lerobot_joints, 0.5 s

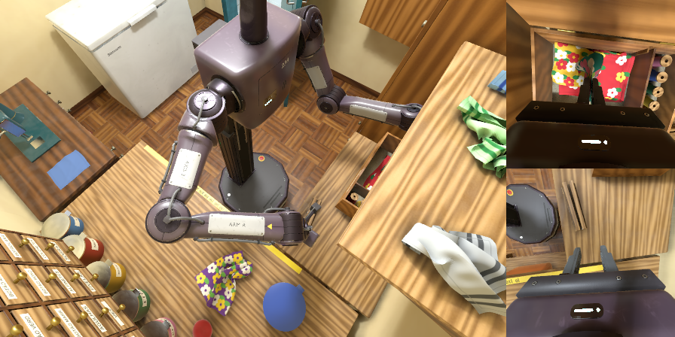R joints 85 67 -101 109 -58 0 39, 470 -237 1004, 16 29 -94, 99 1 17, 36. L joints 32 1 7 78 -33 -92 28, 652 234 1018, 31 1 -95, 4 -100 0, 4. Torso joints 861. Base. Camera 444 -447 1879, -29 30 -91, 77 64 -4
{"right_j1.pos": 85.4, "right_j2.pos": 66.8, "right_j3.pos": -101.5, "right_j4.pos": 109.1, "right_j5.pos": -57.5, "right_j6.pos": -0.5, "right_j7.pos": 38.5, "right_grip.pos": 33, "left_j1.pos": 32.2, "left_j2.pos": 1.0, "left_j3.pos": 6.7, "left_j4.pos": 77.7, "left_j5.pos": -32.6, "left_j6.pos": -92.0, "left_j7.pos": 28.2, "left_grip.pos": 4, "t1.pos": 860.6, "forward.pos": 0.0, "left.pos": 0.0, "turn_left.pos": 0.0}

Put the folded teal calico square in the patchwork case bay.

{"right_j1.pos": 85.4, "right_j2.pos": 66.8, "right_j3.pos": -101.5, "right_j4.pos": 109.2, "right_j5.pos": -57.5, "right_j6.pos": -0.5, "right_j7.pos": 38.5, "right_grip.pos": 33, "left_j1.pos": 33.6, "left_j2.pos": 1.3, "left_j3.pos": 6.4, "left_j4.pos": 74.8, "left_j5.pos": -32.1, "left_j6.pos": -92.4, "left_j7.pos": 27.9, "left_grip.pos": 0, "t1.pos": 860.6, "forward.pos": 0.0, "left.pos": 0.1, "turn_left.pos": 0.0}
